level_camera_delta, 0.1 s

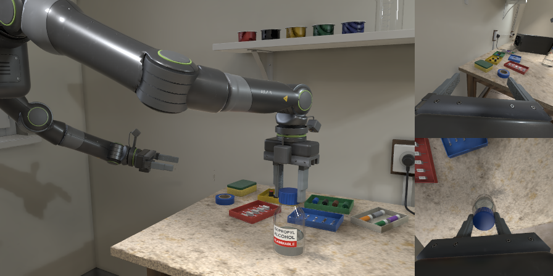R 178 259 797, -1 100 0, 73 1 -68, 46. L -129 299 1283, 98 18 -7, -7 0 -100, 110. Camera 1122, 0 16 99, 100 2 0

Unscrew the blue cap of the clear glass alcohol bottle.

R501507500500499500490 L500500500
